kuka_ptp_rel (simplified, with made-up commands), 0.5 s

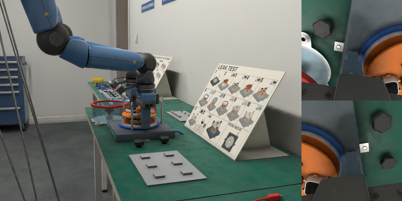R joints -7 11 72 0 -82 10, 490 -164 53, 0 0 -100, -4 -100 0, 0. L joints -25 20 58 0 -78 23, 498 19 52, 0 0 -100, -4 -100 0, 0. Torso joints 842. Base. Camera 146 -1206 342, 32 93 -18, 94 -33 1

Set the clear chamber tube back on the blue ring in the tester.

R: PTP_REL {A1 -1.88, A2 -1.75, A3 18.75, A4 -0.25, A5 -16.49, A6 1.77}
R: GRIP(26.0)
L: PTP_REL {A1 1.71, A2 -5.25, A3 18.09, A4 -0.47, A5 -12.33, A6 -1.68}
L: GRIP(26.0)
